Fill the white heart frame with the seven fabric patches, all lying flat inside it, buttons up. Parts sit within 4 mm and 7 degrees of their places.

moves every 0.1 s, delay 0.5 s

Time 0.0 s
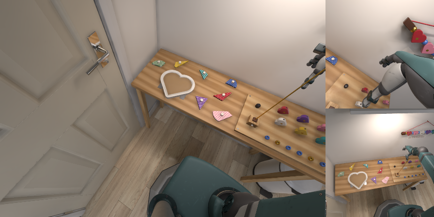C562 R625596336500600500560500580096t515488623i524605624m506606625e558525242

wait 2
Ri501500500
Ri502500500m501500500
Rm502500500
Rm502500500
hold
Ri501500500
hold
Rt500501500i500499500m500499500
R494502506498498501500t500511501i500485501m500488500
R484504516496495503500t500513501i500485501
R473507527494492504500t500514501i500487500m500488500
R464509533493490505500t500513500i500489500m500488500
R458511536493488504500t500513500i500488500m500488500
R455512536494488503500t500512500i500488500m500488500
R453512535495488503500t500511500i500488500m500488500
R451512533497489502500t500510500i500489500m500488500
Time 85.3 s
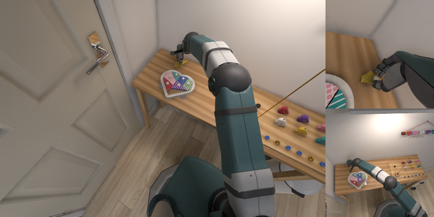C562 R526662418500600495489505599016t515531624i524562626m506562625e542575311

R499498500t500506498m500498498
R499487499500501501500
R497475499499503502500i500498499m500497499
R490470497497511507500
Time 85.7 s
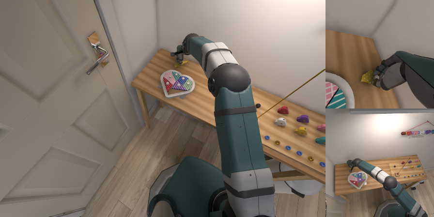C562 R526663418501600495488505599008t515533625i524556626m506557626e542576311

R482475495494519513500
R479492493493523515500
R479509493493522514500
R485521495495515510500
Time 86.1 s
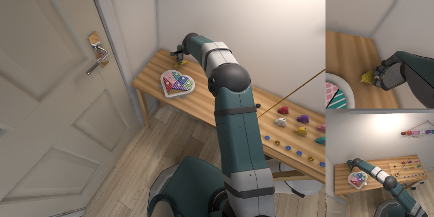C562 R526659418500600495489505599007t515534624i524556626m506558625e542573310

R492522498497508505500
R498514499
hold
hold
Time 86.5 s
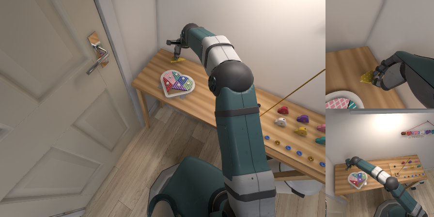C562 R518653416480598490513513598007t515534624i524555625m507558625e540572309

hold
R500501500t501504499
Rt500501500i500499500m500499500
Rt500499500i500501500m500501500
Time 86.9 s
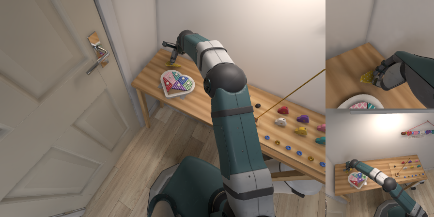C562 R514660414473596488523518596007t515534624i524555625m507558625e539574310

Rt500497500i500503500m500504500
Rt500495500i500506500m500506500
R500498500500499500500t500491500i500512500m500510500
R499490499502495497500t500495500m500507500
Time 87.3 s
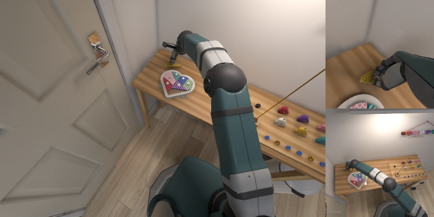C562 R514660415473596488523518596007t515534624i524555625m507558625e539575310

R498481499505488494500
R496483498509479489500i499502500
R494493497511472485500
R494505496510475486500
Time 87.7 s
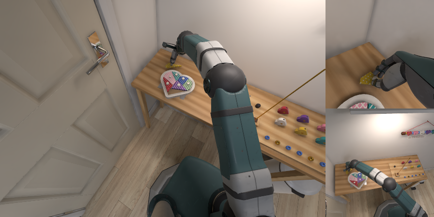C562 R514660415473596488523518596016t515530624i524559625m507562626e539575310

R496509497508482490500
R498508499504491494500
R499504500
hold
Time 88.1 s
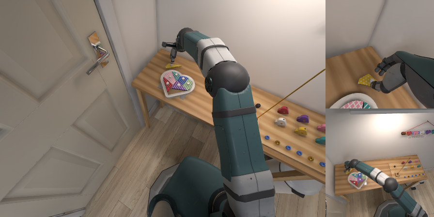C562 R514654414486599493503508600027t515526624i524568625m507568625e538569307

R500500499500500500500
hold
R500501500t500505500i500495500m500495500
R500507500
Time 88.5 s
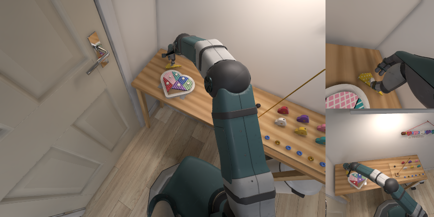C562 R513657414500600500481500598027t515526624i524568625m507568625e537569307

R501513499t500505500i500495500m500494500
R501513499t500504500i500494500m500494500
R501509499t500504500i500495500m500494500
R500505500t500504500i500494500m500494500
Rt500504500i500494500m500494500
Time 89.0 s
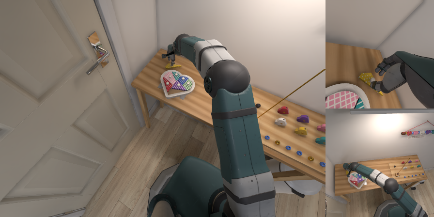C562 R513658414500600500481500598022t515528624i524565626m507566626e537569307

Rt499500500i500494500m500499500
Rt500502500i500495500m500498499
Rt500506498i500498499m499496498
R500498499i499500499
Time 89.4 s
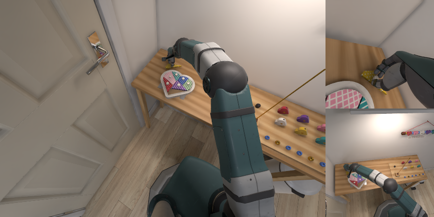C562 R513662413500600500481500598010t515533624i524559626m507559626e537571308

R500485498
R500471495i499499499
R502465481
R503471465
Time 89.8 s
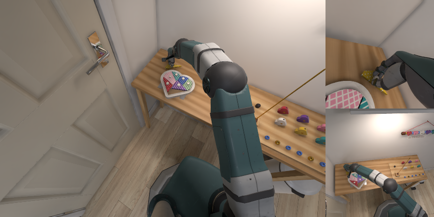C562 R513662413500600500481500598007t515533625i524554626m507557626e537571308

R503482452500499500500
R503493445
R504499441499499500500
R504500440
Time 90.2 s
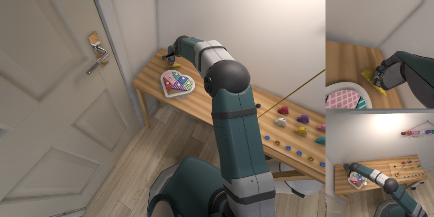C562 R513655412500600500481500598007t515534624i524555626m506557626e538564304

R504502441499499500500
R503506446
R502515460499499500500
R501522475
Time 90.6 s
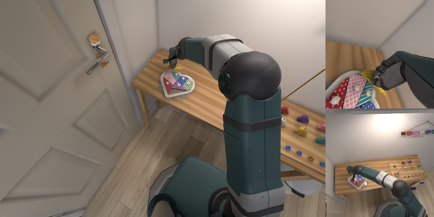C562 R514649392499600501480499598007t515534624i523555626m506557626e540547290

R500517489
R500507496
hold
hold
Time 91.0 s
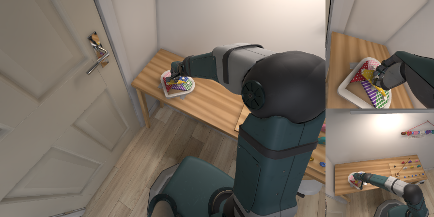C562 R516650369499600501479499598007t515534624i523555626m506557626e541538279

R498502502498495496500
R497503503496491493500
R498506503496493494500
R499507502
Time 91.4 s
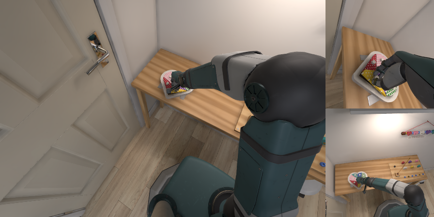C562 R516656365499600500478500598007t515534624i523555626m506557626e541539279

R500505502
R500502502501500500500
R500502502
R500503501503500501500
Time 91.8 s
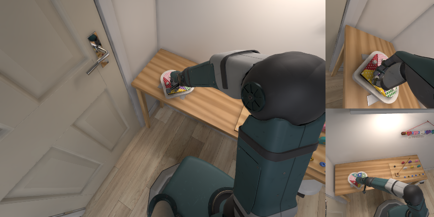C562 R516657365505600497471505596007t515534624i523555626m506557626e540540281

R500504499506500501500
R500503496508500502500
hold
Rt499504499i500498499
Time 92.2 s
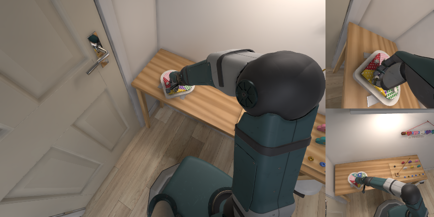C562 R516659366506600496470505595007t515534624i523555626m506557626e540541283

R500501500
hold
Rt499503499m500497499
Rt500501500i500499500m500499500
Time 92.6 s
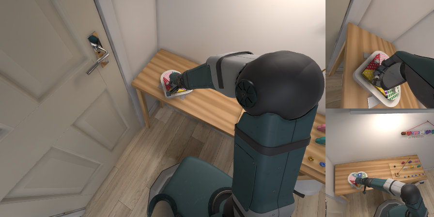C562 R515660366504600504470497595006t515534624i523555626m506557626e540541282

R501500500t500499500i500501500m500501500
Rt500497500i500504500m500503500
R500500500t500495500i500506500m500505500
Rt500491500i500512500m500512499
R500497500t500494500m500509499
R501484500t500497500i500506500
R505470500500501500500m500501500
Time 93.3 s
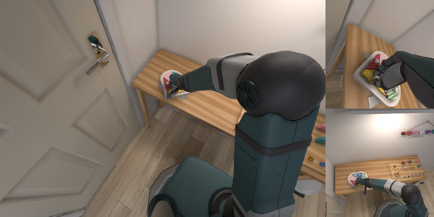C562 R516660366504600504470497595009t515533625i524556625m506558626e540541282

R516461501500505501500
R530461501499509502500
R541465502498512502500
R546470502497513502500
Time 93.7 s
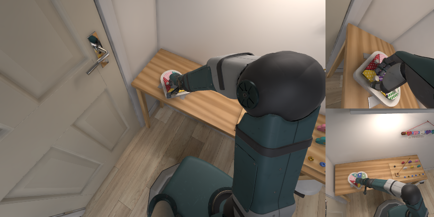C562 R516658366504600504470497595027t515525625i524567625m506568625e540540281

R540477502497512502500
R530484502498509501500
R517491501
hold
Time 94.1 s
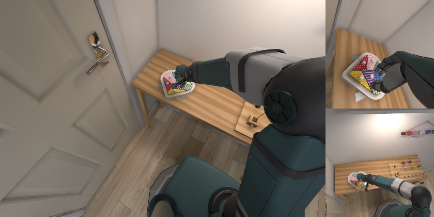C562 R526643366502600503480497598027t515525625i524568625m506568625e545533271

R502500500500500500500
hold
hold
hold
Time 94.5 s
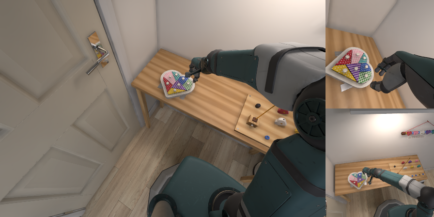C562 R538635367500600500493500600027t515525625i524568625m506568625e549531267

hold
hold
hold
hold
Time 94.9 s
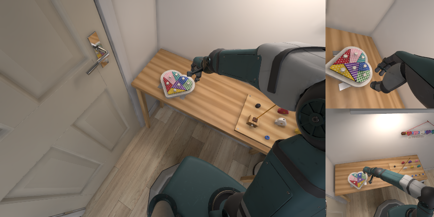C562 R538635367500600500493500600027t515525625i524568625m506568625e549531267

hold
hold
hold
hold
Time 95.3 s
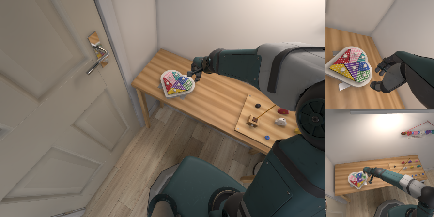C562 R539635367500600500493500600027t515525625i524568625m506568625e549531267

done
